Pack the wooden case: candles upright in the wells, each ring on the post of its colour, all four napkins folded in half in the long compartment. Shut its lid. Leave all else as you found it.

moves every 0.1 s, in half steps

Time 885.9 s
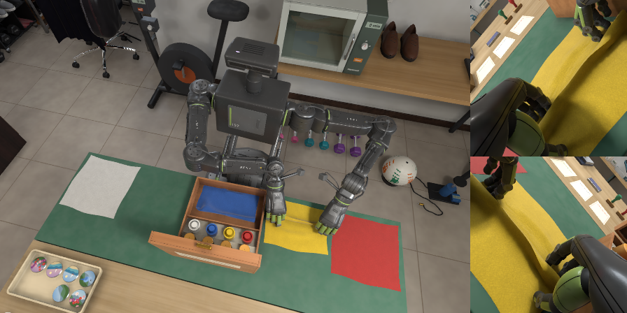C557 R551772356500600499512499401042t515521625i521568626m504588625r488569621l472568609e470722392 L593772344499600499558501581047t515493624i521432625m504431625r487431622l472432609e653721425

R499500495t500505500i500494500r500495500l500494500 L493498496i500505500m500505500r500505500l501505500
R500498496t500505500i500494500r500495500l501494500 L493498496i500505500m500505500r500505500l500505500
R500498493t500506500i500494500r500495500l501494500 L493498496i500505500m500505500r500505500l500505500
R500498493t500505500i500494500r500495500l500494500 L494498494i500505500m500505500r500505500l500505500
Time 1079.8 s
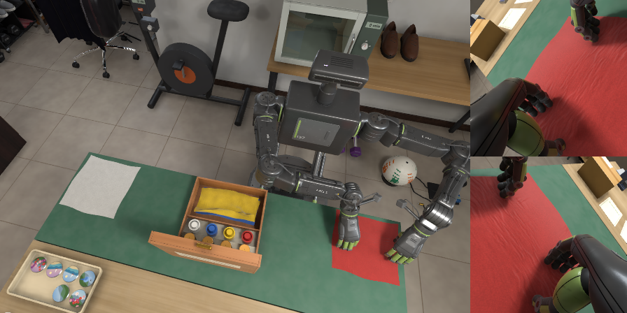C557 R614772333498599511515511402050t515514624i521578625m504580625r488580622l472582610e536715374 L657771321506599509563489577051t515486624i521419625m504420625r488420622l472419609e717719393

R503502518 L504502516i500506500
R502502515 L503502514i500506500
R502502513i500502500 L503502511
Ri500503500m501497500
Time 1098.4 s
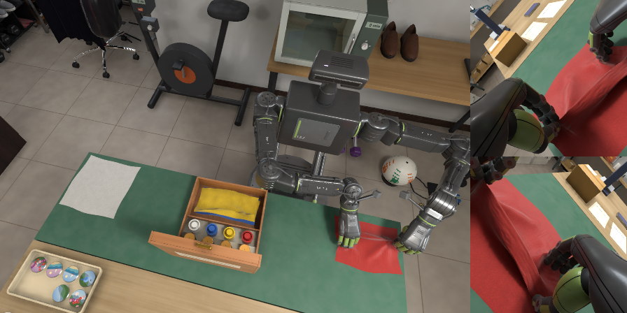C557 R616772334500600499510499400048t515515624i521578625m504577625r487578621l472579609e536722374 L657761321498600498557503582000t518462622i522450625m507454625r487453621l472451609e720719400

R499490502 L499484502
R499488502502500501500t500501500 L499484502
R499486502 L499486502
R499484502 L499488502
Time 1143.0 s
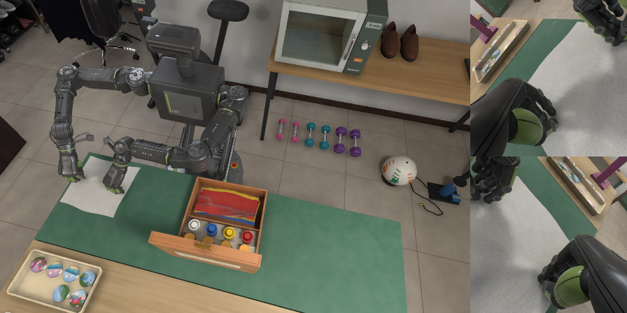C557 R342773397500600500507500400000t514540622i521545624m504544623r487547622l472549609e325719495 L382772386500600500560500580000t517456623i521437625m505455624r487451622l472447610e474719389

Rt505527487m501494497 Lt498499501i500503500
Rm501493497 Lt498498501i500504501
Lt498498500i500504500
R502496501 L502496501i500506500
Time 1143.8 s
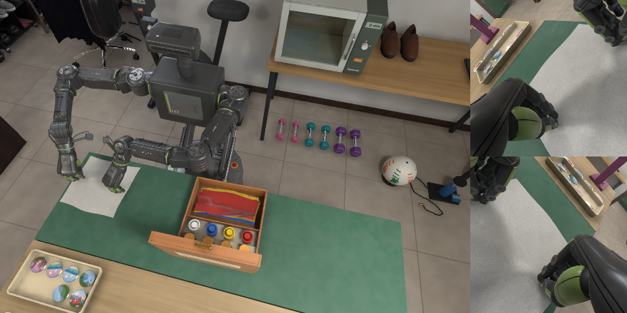C557 R342771397500600500507500400000t514541622i521547624m503544624r487547622l472549609e325719495 L382770386500600500560500580000t516454625i521444627m504454625r487453621l472451610e474718389

R502492501 Li500509498
Rt504521491i498489494m501500498r500504500l500504500 Lt499502499i499504498m500496500r500497500l500496500
Rt502512495i499494497m501502499 Lt499502500
Rt501503498i499498499m501504500 Lt499500500i499503499
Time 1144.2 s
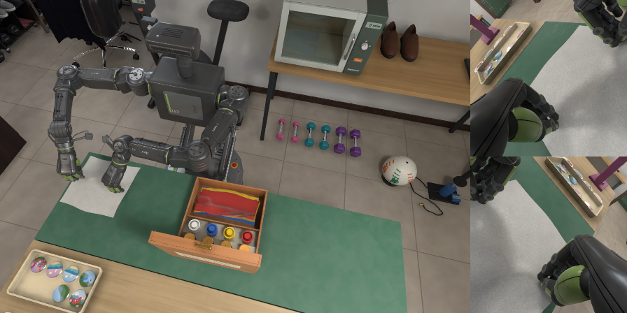C557 R341770397500600500507500400000t514542622i522549625m504546624r487550621l472551609e325719495 L382769386500600500560500580000t516457625i521446626m504452624r487451621l472448609e474717389

Rt500498500i499500500m500503501r500502500l500502500 Lt499497499i500504499r500498501
R502496501498502499500t500488503i501511503m499513504r499511502l497511503 L504494500499498502500t499508501i500493501m499490502r499488503l498489502
R502496501496504500500t500472503i502532504m498533504r499528503l497527502 L507492500498496503500t499530502i501476502m499472503r499472503l497473502
Rt500461502i501545501m500542502r499538501l500540497 Lt500537501i500460500m500456500r499462501l499462498
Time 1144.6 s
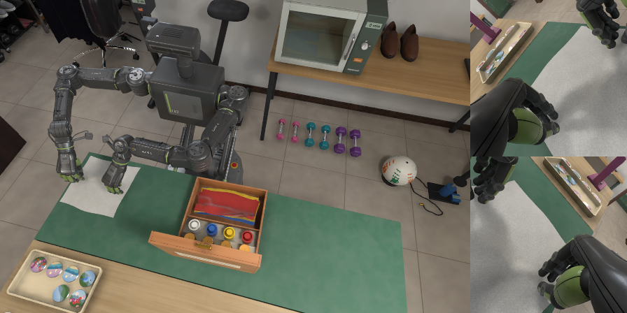C557 R341770397500600499506499400017t514530625i523562628m503562628r486563624l469564612e325719496 L383769386498600499559501581013t515467626i522438627m504439627r486437624l470435612e474717389

Rt500466499i499534498m501531499r501535498l502531495 Lt500537498i499468499r501465498l501472496
Ri498518497 L503498502i499479497r502479497l502486496
Rt500492499i499507498m501509498l502507497 Lm500493499l502491496
hold
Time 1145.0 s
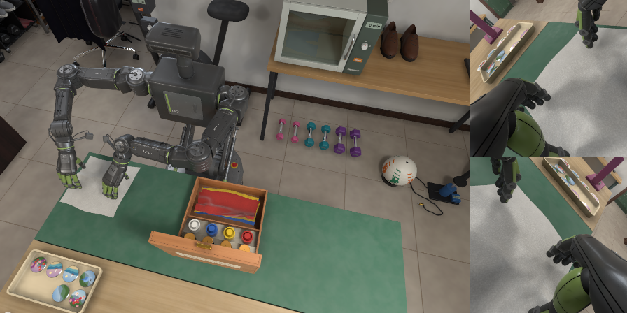C557 R341770397500600498506498400084t514496624i521596626m504594626r487597622l471596607e325719496 L383769386498600499559502581083t515502625i521404626m504404625r488403622l471406607e474717389

R503498502t501500500i500501499 L503498499l501497499
Rm500501499
R502500501 L502500501l500499500
hold
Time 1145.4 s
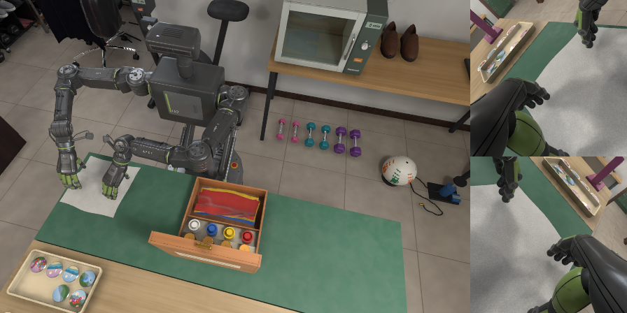C557 R341770397500600498506498400086t515496624i522597625m504597625r487597622l472598606e325719496 L383769386498600499558502581086t515504624i521403625m504403625r488403622l472403606e475717389

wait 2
L502498501
hold
R502498501 L502500501
hold
R502500501
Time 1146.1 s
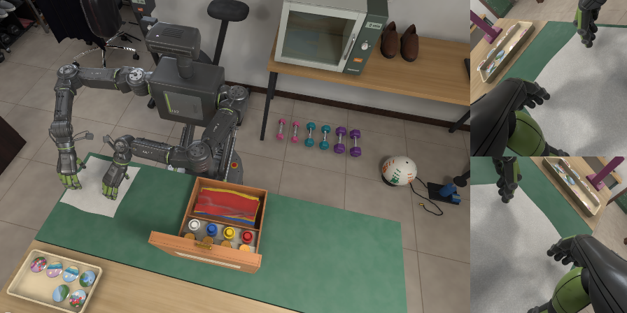C557 R341771397500600498506498400086t515496624i522597625m504598625r487597622l472598606e325719496 L383769386498600499558502581086t515504624i521403625m504403625r488403622l472402606e474718389

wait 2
L503498502
hold
R504498500 L502500501
hold
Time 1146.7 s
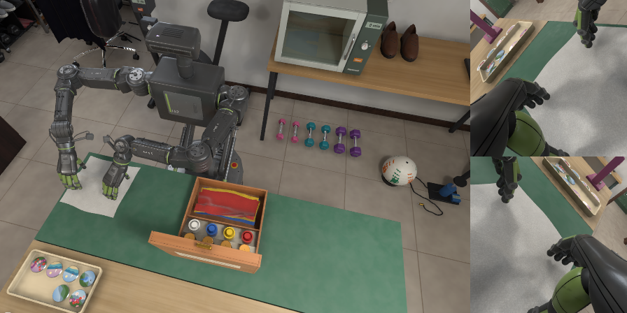C557 R342771397500600498506498400086t515496624i522597625m504598625r487597622l472598606e325719496 L383770386498600499558502581086t515504624i521403625m504403625r488403622l472402606e474718389

R502500501
hold
hold
L502498501
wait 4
R503496502
hold
hold
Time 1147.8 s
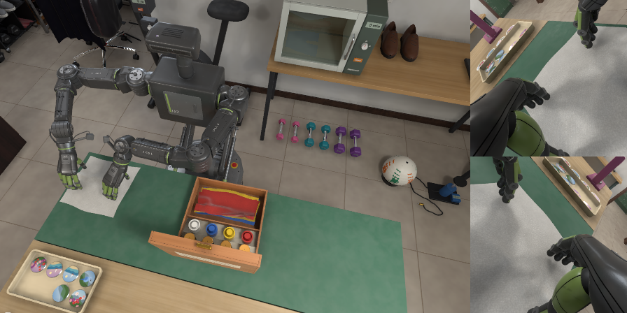C557 R342771397500600498506498400086t515496624i522597625m504598625r487597622l472598606e325719496 L383770386498600499558502581086t515504624i521403625m504403625r488403622l472402606e474718389

hold
R502506501 L503508502
R502512501 L503518502
R502510501 L502514501
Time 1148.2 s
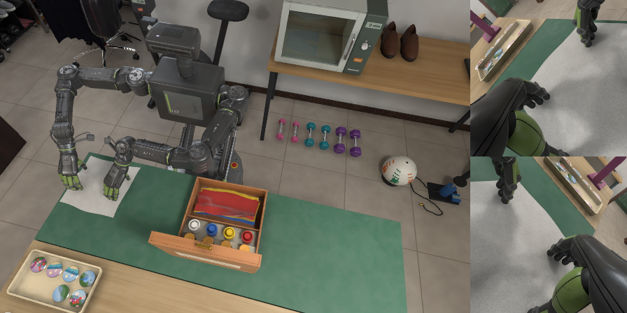C557 R342773397500600498506498400086t515496624i522597625m504598625r487597622l472598606e325719496 L383772386498600499558502581086t515504624i521403625m504403625r488403622l472402606e474719389

hold
hold
Rt500508500i499494500m500493500r500495500l500497501 Lt500493500i500506500m500506500r500505500l500505502
Rt500514500i499488500m500487500r500489500l500491503 Lt500487500i500512500m500512500r500511500l501511503
R502500501500500500500t500515501i500488500m500488501r500489500l500493503 Lt500487500i500512500r500511500l500511503
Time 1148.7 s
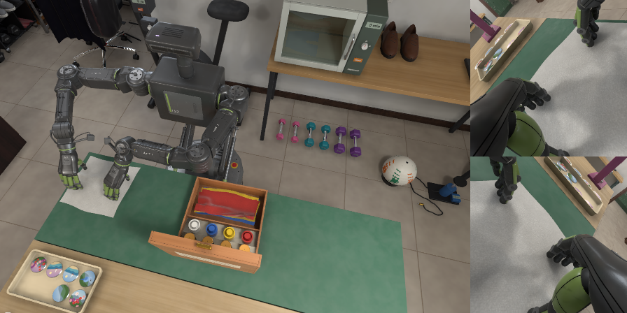C557 R342773397500600499506499400078t515498624i521591626m504591625r487592622l472594607e325719496 L383772386498600499558502581076t515500624i521409625m504408625r488408622l473409609e474719389

Rt500502501i500489500m500488500r500489500l500486502 Lt500487500i500512500m500512500r500511500l500512501
Ri500489500m500489500r500488500l500490501 Lt500487500i500511500m500512500r500512500l499506499
Rt501515500i500496500m500498499r500495500l500495500 Lt501487501i500505500m500506500r500505500
Rt502530497i500492499m500498499l500500499 Li500504500m500505500r500505500
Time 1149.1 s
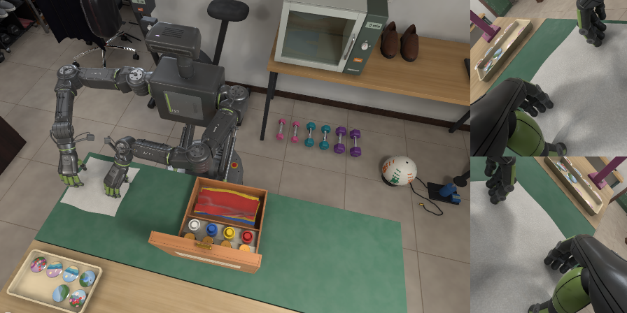C557 R342773397500600499506499400061t515502625i521578626m504578625r487579622l472581609e325719496 L383772386498600499559501581054t514491624i521422625m504421626r488421622l473421610e474719389

Rt503542493i500487498m500496499r500500499l500499500 Lt501494500i500503500r500506500l500504500
Rt500503500i500495500m500496500r500491500l500491500 Lt502481497i500510498m500505498
Rt500505499i500486498m500487499r500484500l500485500 Lt503468493i500517497m500509498r500505500l500505500
Rt499486503i500507501m500500501r500499500l500499500 Lt501491499i500504500m500504500r500505500l500505500
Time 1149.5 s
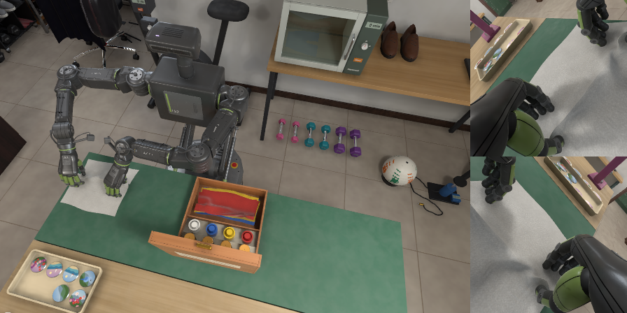C557 R342773397500600499506499400029t516527623i521568625m504573624r487571622l472573609e325719496 L383772386499600499558501581029t516474623i521433624m504427624r488427622l472425610e474719389

Rt499489502 L503500499t499508501i500492501m500498501r500497500l500497500
Rt499487502i500510501 Lt499515503i500489502m500495501
Rt499488501 Lt499510502i500491501m500495501
Rt499488501 Lt499508502i500497501
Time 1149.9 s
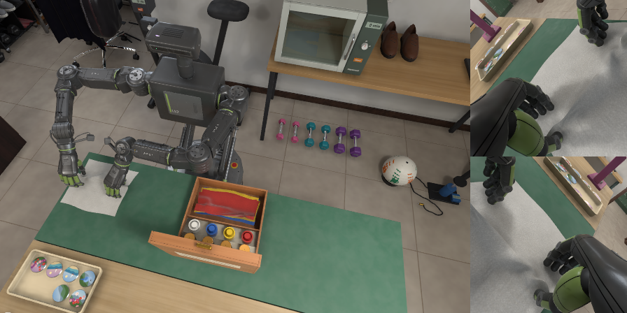C557 R342773396500600498506498400039t515522624i521575625m504575625r487576621l472578609e325719496 L383772386498600499558502581037t516477623i521425625m504425625r488425622l472423610e474719389

Rt499489501 Lt499509501m500500501
Lt499509501m500501500
Rt499491500 L502502504t499509501
Lt499508501
Lt499508501
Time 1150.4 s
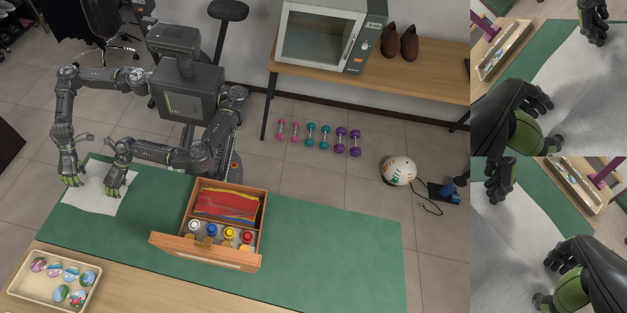C557 R342772396500600498506498400044t515517624i521575625m504575625r487576621l472578609e325719496 L383772386498600499558502581041t515480624i521424626m504425625r488424622l472423610e474719389

Lt499508501
Lt499508501
Rt499495501 Li500501499
Rt500502501i500495500m500494500r500494500l500494500 Lt500498500i500508499m500506500r500506500l500505500
R501502503t500511500i500488500m500488500r500488500l500488500 L502502501i500503500m500501500r500507500l500507500
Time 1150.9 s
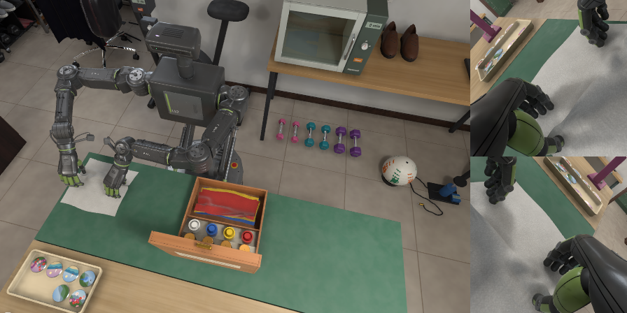C557 R342772397500600499506499400043t515517625i521574625m504574625r487575621l472577609e325719496 L383772386498600499558502581040t515481625i521426625m504426625r488426622l472424610e474719389

R501502498t500512500 L501502498t501486497i500507499m500503499
R501502494t500512500i500495500m500495500r500495500l501495500 L499502495t502473493i500512497m500506498r500504500l500504500
R501502491t500507499i500498500r500494500l501494500 L497502493t504465488i499517495m500509497
R501502491t501518495i500492498m500495498r500493500l500493500 L497500493t500504502i500501501m500503501r500505500l500505500
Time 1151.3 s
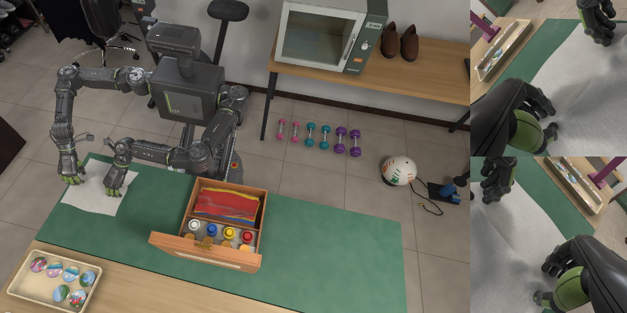C557 R342772396500600499506499400028t515521626i521564625m504564625r487564622l473566609e324719495 L382772385498600499559502581005t517456619i521440622m504433623r488432622l472430610e474720389

R501502491t501514497i500495499m500497499r500494500l500495500 L499498495t498514506i500497503m500502502
R501502491t502520494i500492497m500495498 L499498495t498516506m500501502
R501498494t500497502i500504501m500502501r500505500l500505500 L499500497t500502501i500501500m500501500r500503500l500504500
R503498495t500497501i500501501m500501501r500499500l500499500 L499500497t501487496i500508497m500504498r500504500l500504500
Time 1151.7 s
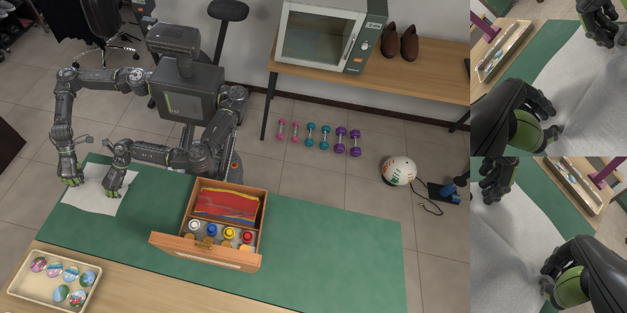C557 R341773394500600499506499400005t516539621i521557623m504560624r487559622l472562609e324720493 L382772383498600499559502581014t515466623i521438625m504435625r488437622l472435610e474720389

R502496497t500501500i500499500m500499500r500497500l500497500 Lt502484495i500508497
R501498498i500496500m500497500r500495500l500495500 L501498498t501492498i500504499
Rt500502500i500498500m500498500 Lt499514504i500493503m500499502r500497500l500496500
Rt499498501r500498500l500498500 Li500494502m500498502
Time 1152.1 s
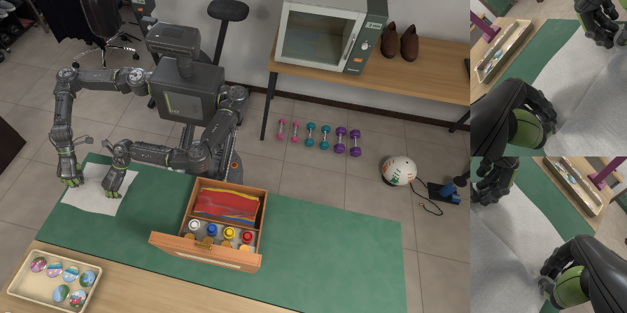C557 R341773393500600499506499400004t516539622i521556624m504559625r487556622l472558610e324720493 L381773383498600499558502581002t516457621i521442624m504438624r488439622l472437610e473720389

Rt499496501r500498500l500498500
Rt499496501 Lt499506501i500496501
Ri500501500 Lt500505501i500498500
Ri500501501 Li500499500
Rt500502500i500499500m500499500 L502494501t500515501i500490500m500491500r500491500l500491500
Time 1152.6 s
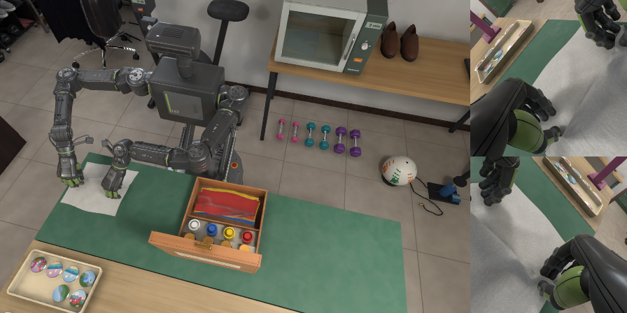C557 R341773393500600499506499400007t515536623i521557624m504559625r487554622l472556610e324720493 L381772383498600499558502581016t515468624i521436625m504437625r488437622l472434610e473720389

Rt501513496i500493498m500496499 L502482501t500528500i500481500m500483500r500481500l501484500
Rt503524490i499487495m500493497r500499500l500499500 L502470501t500529498m500483500l500485500
Rt503526488i499485494m500492497r500498500 L503468502t500517498m500489500l500490499
Rm500492497l500498500 L505470503t499500500e500480500
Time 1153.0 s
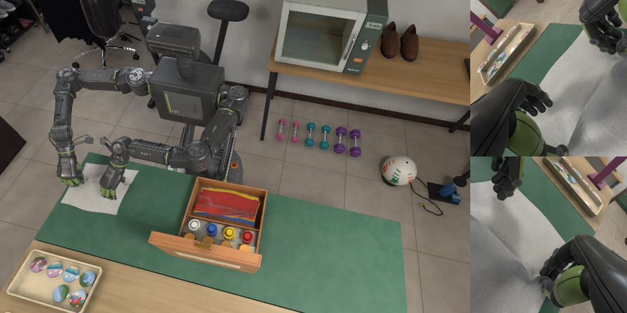C557 R341773394500600499506499400000t516541622i521555624m504557624r487554622l472556610e324720493 L381768383498600499559502581063t515497623i521418625m504419625r488419622l472417610e473718389

Ri499485494r500498500 L506474506t500493501e500482500
Rt503525488i499484494m501491497r500498500l501498500e500504500 L507480511t500493501e500486500
Rt503525487i499483493r500498500l501498500 L510490515
Rt503526487m501490496r500498500l500498500 L508494514t500498500
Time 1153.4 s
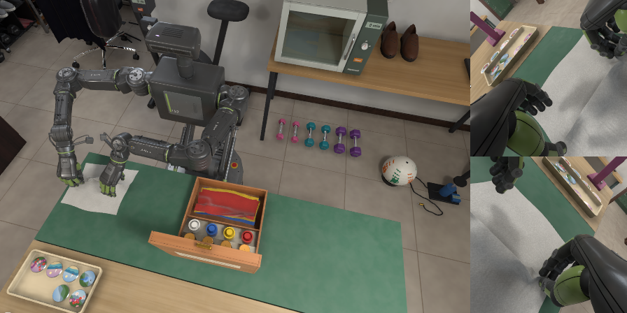C557 R341773394500600498506498400000t516541622i523554625m504556625r487551622l473553610e324720493 L383764385498600499558502581057t515490624i521417625m504418625r488418622l472415609e474715389

Rt503527487i497483493r500498500l500498500 L505496515499500502500
L505500515
Ri497482492l500498500 L507502511
Rt504528486m501490496r500499500 L505502508
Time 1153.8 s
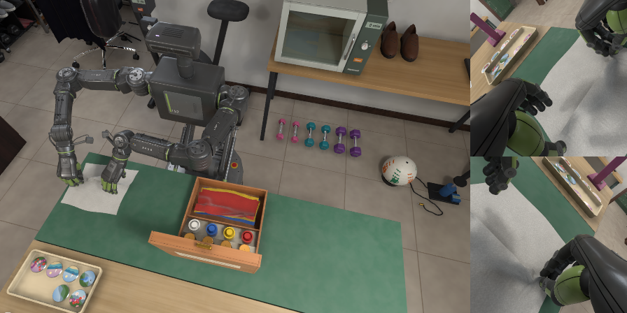C557 R342772394500600498506498400000t514541623i519554625m504555625r487549622l472551610e324720493 L383764388498600499559503581056t515489624i521417625m504418625r488418622l472415609e475715389

L503504507
hold
Rm501490495r500499500
Ri502481492
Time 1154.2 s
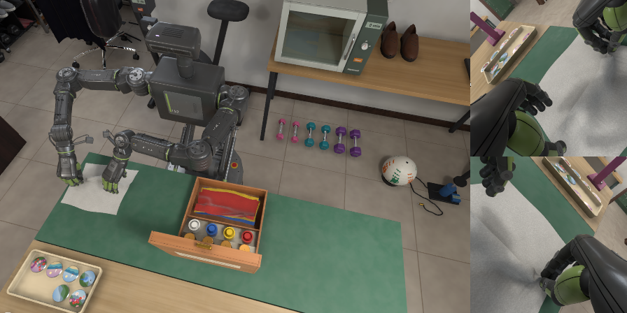C557 R342772393500600498506498400000t514541623i518554625m504555625r487549622l472550610e324720493 L384765388498600499558502581056t515489624i521417625m504418625r488418622l472415609e475715389

hold
hold
hold
L501502498502500497500t500503500i500497500m500496500r500496500l500496500
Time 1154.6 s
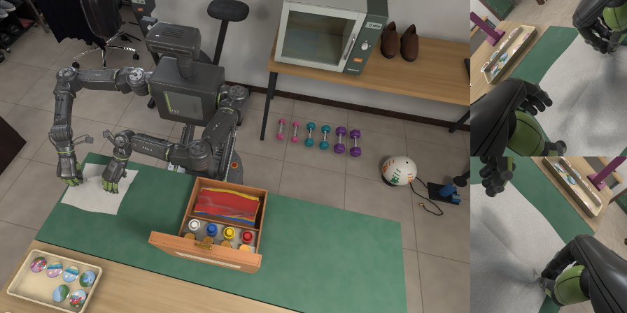C557 R342772393500600498506498400000t514541623i517554625m504555625r487548622l472550610e324720493 L384765388498600499558502581056t515489624i521417625m504418625r488418622l472415609e475715389

L500506496505500496500t500508500i500492500m500492500r500491500l501494500
L500512496
L501514498
L500516500l500498499
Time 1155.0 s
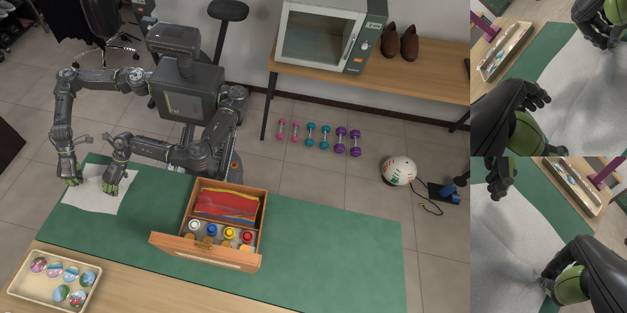C557 R342772393500600498506498400000t514541623i517554625m504555625r487548622l472550610e324720493 L383767388500600501558499581071t515496624i521410625m504410625r488409622l473409609e474717389

L500516500
L502516501
L502514501l500500501
L502510501l500500501
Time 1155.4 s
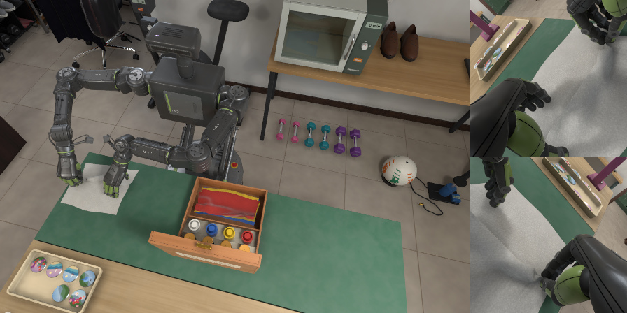C557 R342772393500600498506498400000t514541623i517554625m504555625r487548622l472550610e324720493 L383771388500600501559500581072t515497624i521410625m504410625r488409622l472407608e474719389

L502506501
hold
L502500501l500499500
Ll500500501
Ll500499500
Lt500493500i500507500m500506500r500505500l500507501
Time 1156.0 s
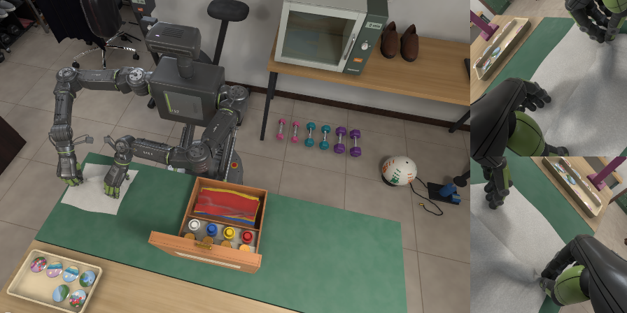C557 R342772393500600498506498400000t514541623i517554625m504555625r487548622l472550610e324720493 L383772388499600501558500581072t515497624i521410625m504410625r488409622l472408608e474719389

L503500502t500487500i500513500m500512500r500511500l500515501
Lt500487500i500513500m500512500r500511500
L504502505t500489500i500512500m500512500r500512500l500510500
L503502507t500492500i500505500m500511500r500505500
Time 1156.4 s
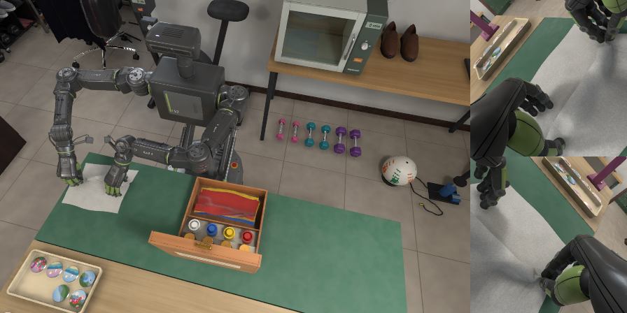C557 R342772393500600498506498400000t514541623i517554625m504555625r487548622l472550610e324720493 L383772388499600500558500581047t515483624i521424625m504419626r488421622l472423609e474719389

L505502508t500498500i500505500m500501500r500506500
L504502509t500498500r500504500
L505502508t500496499m500503499r500506500l500503500
L503502507t501483496i500508498m500508498
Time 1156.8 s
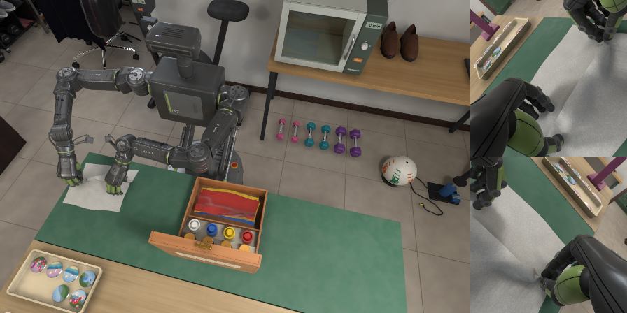C557 R342772393500600498506498400000t514541623i517554625m504555625r487548622l472550610e324720493 L384772389499600500558500581040t515479624i521429625m504420625r488428622l472426609e474719389

L502500508t503472491i500515496m501513497
L502500508t503472491i500516496m501512498r500503500l500503500
L503498507t501487496i500509498r500504500l500504500
L504498505t497524507i500487503m500497502r500497500l500497500
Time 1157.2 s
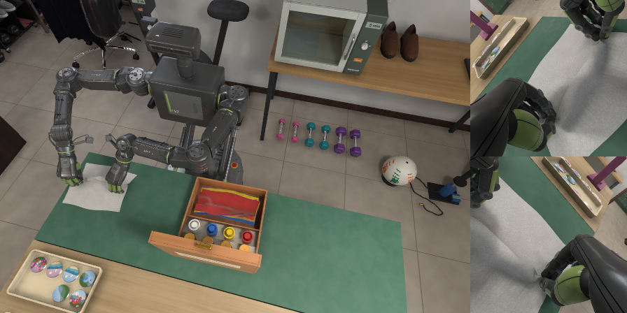C557 R342772393500600498506498400000t514541623i517554625m504555625r487548622l472550610e324720493 L384773390500600501559500581000t518452616i521443622m505434623r488432622l472430609e474720389

L504498505t497533509i500483504
Lt498523506i500487503
Lt500508501i500491502
Li500494501
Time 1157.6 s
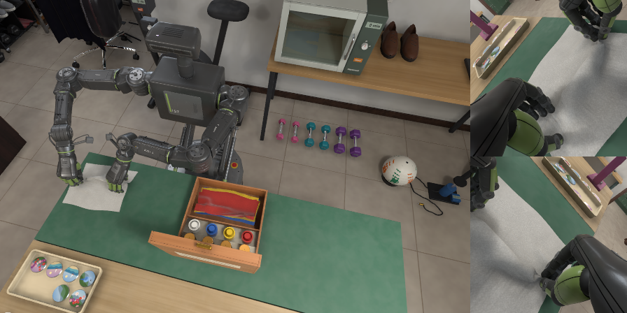C557 R342772394500600498506498400000t514541623i517554625m504555625r487548622l472550610e324720493 L384772391499600501559500581033t515478625i521431625m504429625r488428622l472426609e474720389

R502498501 L502498501i500494501
Lt500499500i500493501
hold
hold
hold
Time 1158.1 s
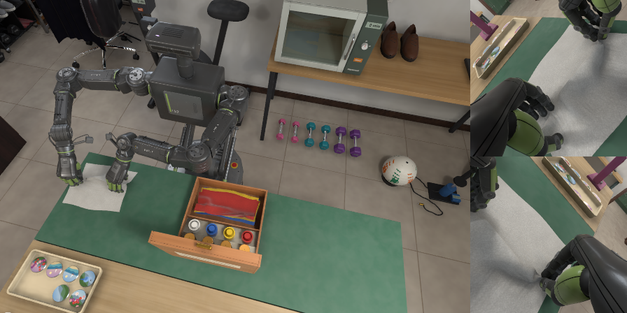C557 R341772394500600499506499400000t514541623i517554625m504554625r487548622l472550610e324720493 L384772391499600501559500581035t515478624i521426626m504429625r488428622l472426609e474719389

L503500499492500505500i500498500
L503500502487500511500i500499500e503516499
L505500503484500511500i500502500
L505502503485498510500i500504500e505522499
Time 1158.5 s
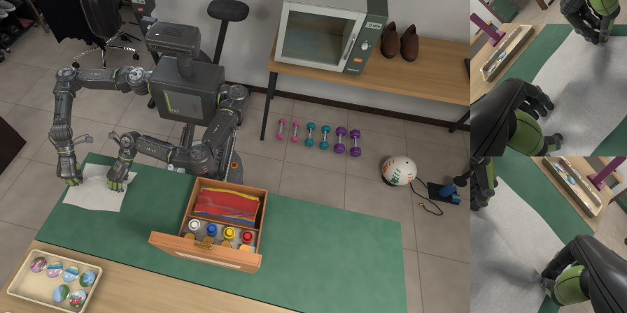C557 R342772394500600499506499400000t514541623i517554625m504554625r487548622l472550610e324719493 L384771391494600493558509581036t515478624i521425626m504429625r488428622l472426609e475721388

L503504502491498506500
Li500502499
R501500498
Lt501500500
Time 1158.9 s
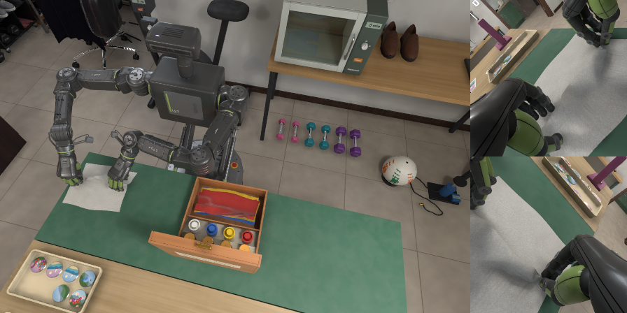C557 R342772394500600499506499400000t514541623i517554625m504554625r487548622l472550610e324720493 L384771392491599489557514581034t514478624i521429625m504429625r488428622l472426609e475723388

Lt501504500i500496500m500496500r500496500l500496500
L503504499t501518500i500484500m500484500r500488500l500485500
L503504502t502524499i500482500m500483500r500486500l500482499
Lt501527499m500486500r500487500
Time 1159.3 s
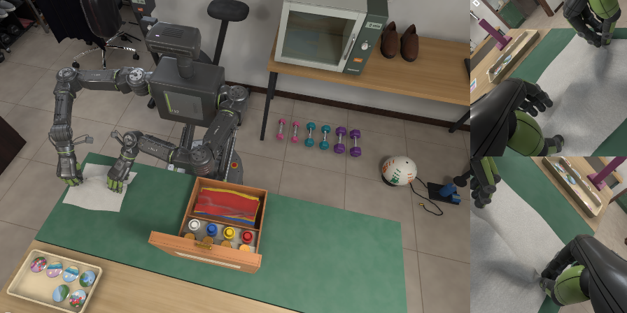C557 R341772393500600499506499400000t514541623i517554625m504554625r487548622l472550610e324720492 L384771391491599489557514581052t515483624i521415625m504416625r488418622l472412609e476723388

L503504507t501527498r500492499
L504506509t501524498
Lt501521497
L504508509t501518497r500499500
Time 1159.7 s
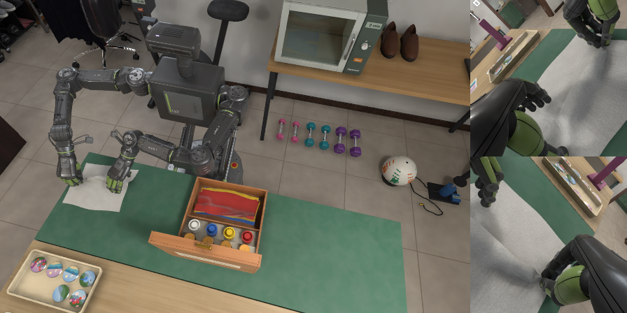C557 R341772393500600499506499400000t514541623i517554625m504554625r487548622l472550610e324720492 L384771392491599489557514581073t515498624i521410625m504410625r488410621l473409609e475723388

L504508509
L504506509
L505506508t502510498
L505506508t502506498
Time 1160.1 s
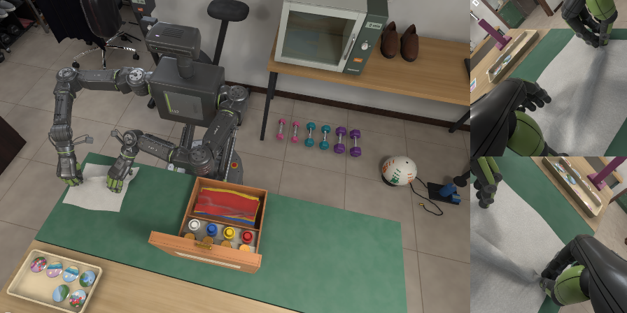C557 R341772393500600499506499400000t514541623i517554625m504554625r487548622l472550610e324720492 L384771392491599490557514581080t515505623i521410625m504409625r488409621l473409609e475723388

L505504508t502502499
L504504509t502500499
Lt502500499
L502502508
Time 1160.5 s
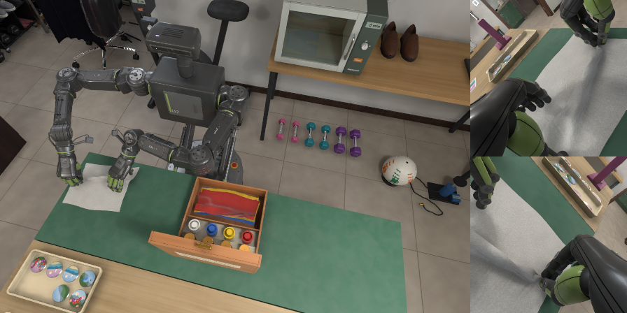C557 R342772393500600499506499400000t514541623i517554625m504554625r487548622l472550610e324720492 L385771393492599489557513581077t514502622i521410625m504409625r488409621l473409609e475723388

L504502509t503502500
L504502509
L504502509t503503500
L504502509t503503500
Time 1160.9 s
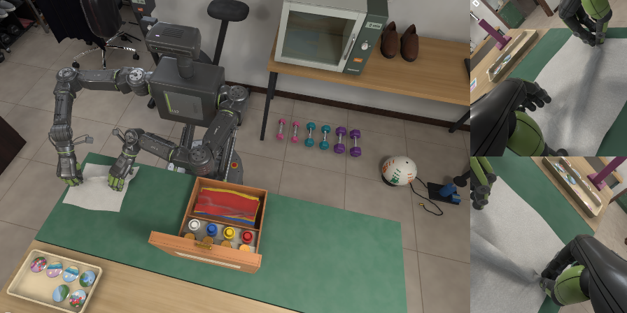C557 R342772393500600499506499400000t514541623i517554625m504554625r487548622l472550610e324720492 L385771395491599489557514581074t514499622i521410625m504409625r488409621l473409609e475723389

hold
hold
Lt503504500
Lt503506500i500496500m500497500r500497500l500496498
L500496500501500498500t504507500m500496500r500496500
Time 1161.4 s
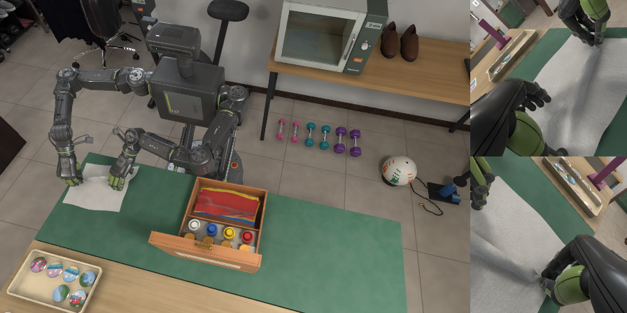C557 R342772393500600499506499400000t514541623i517554625m504554625r487548622l472550610e324720492 L386771395492599490557513581076t515499622i521408625m504408625r488408622l473408608e475723389

L501490498505500496500
L498484492508500495500t502503500
L496484484510500495500t498497501i500499500
L494490480511500493500t497496502
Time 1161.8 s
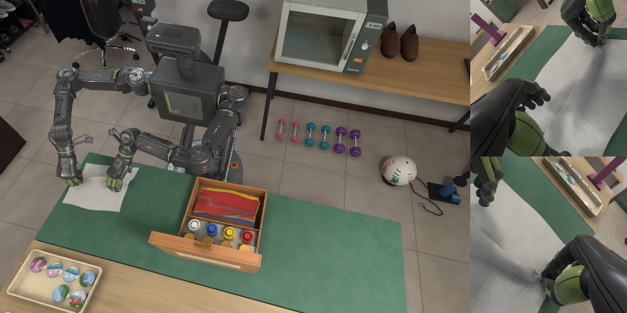C557 R341772393500600499506499400000t514541623i517554625m504554625r487548622l472550610e324720492 L385769393496600496558506581082t517503623i521406625m504406625r488405621l473408608e475722389

L491498476511500493500
L493506481508500495500
L497512489
L499516497
